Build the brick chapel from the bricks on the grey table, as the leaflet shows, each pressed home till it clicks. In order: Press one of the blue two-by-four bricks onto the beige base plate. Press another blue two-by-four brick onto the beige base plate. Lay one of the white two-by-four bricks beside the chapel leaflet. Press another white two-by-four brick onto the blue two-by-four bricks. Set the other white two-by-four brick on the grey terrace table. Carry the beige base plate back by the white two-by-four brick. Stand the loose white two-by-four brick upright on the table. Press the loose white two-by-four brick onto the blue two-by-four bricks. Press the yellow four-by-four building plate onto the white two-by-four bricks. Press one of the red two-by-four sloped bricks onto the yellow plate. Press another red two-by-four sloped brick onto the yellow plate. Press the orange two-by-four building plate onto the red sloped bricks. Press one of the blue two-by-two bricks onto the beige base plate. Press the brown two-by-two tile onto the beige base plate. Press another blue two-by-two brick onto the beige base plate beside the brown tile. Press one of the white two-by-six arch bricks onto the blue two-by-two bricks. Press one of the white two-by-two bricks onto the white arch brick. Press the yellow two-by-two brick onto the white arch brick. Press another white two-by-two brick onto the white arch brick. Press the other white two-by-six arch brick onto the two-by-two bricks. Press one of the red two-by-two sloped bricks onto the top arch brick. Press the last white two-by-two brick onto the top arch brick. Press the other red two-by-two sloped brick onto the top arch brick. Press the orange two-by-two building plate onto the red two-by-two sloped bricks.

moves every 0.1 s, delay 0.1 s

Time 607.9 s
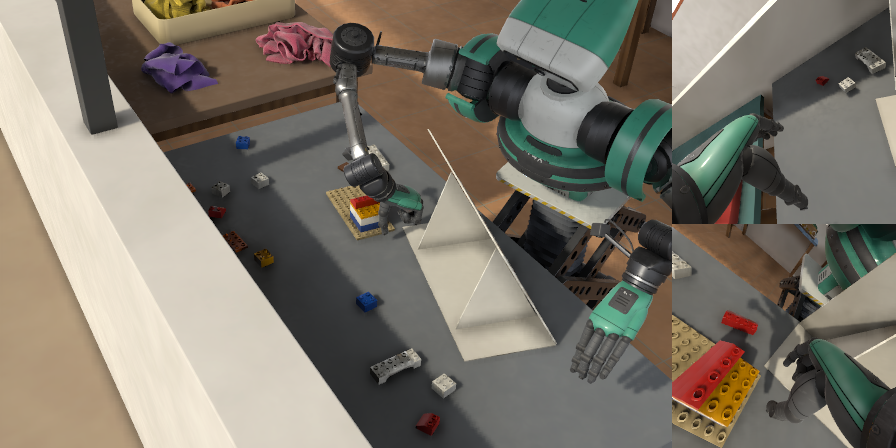C539 R540789603501600501591499542039t515509624i515584625m506544574r490541566l479539560e512713665 L616762485501600500572499570096t515512623i521394624m504394625r487393622l472396602e703754527

R500509500
R500508500
R500507500
R500505500
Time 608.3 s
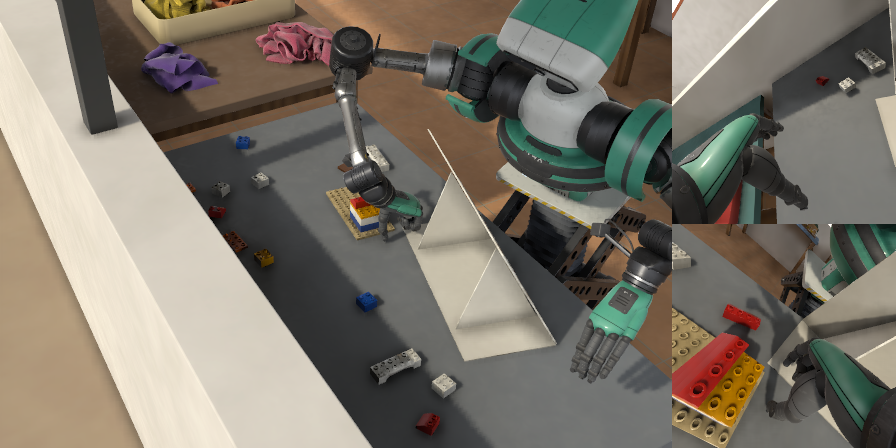C539 R540793603501600500591499542039t515509624i515584625m506544574r490541566l479539560e512714664 L616762485501600500572499570096t515512623i521394624m504394625r487393622l472396602e703754527

R500504500
hold
hold
Ri500501501
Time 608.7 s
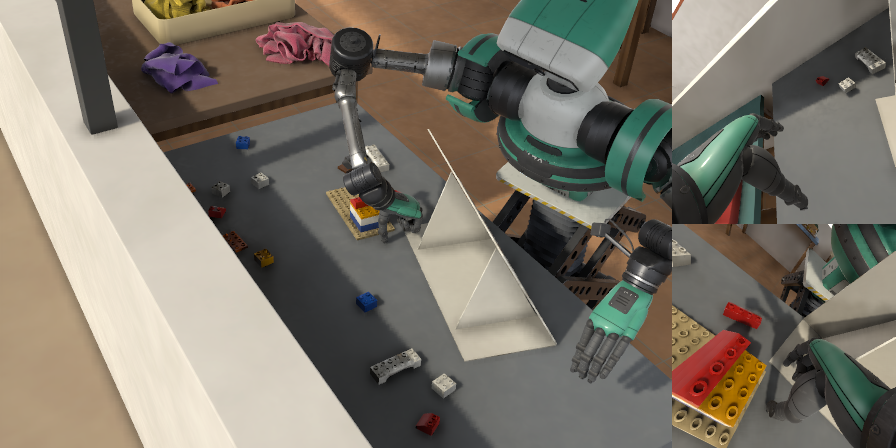C539 R540794603501600500591499542040t515509624i515584625m506544574r490541566l479539560e512715664 L616762485501600500572499570096t515512623i521394624m504394625r487393622l472396602e703754527

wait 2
R499504500
R498504498
R496504496
R493504493
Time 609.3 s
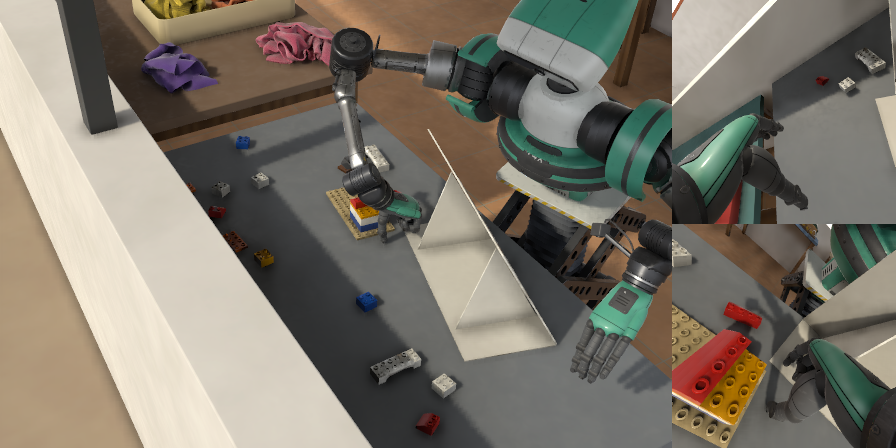C539 R539794602501600501591499542040t515509624i515585626m506544574r490541566l479539560e512715664 L616762485501600500572499570096t515512623i521394624m504394625r487393622l472396602e703754527

R490504490i500498500 L500501500
R488504487i500495500
R485504486i500493500
R482504484i500491500
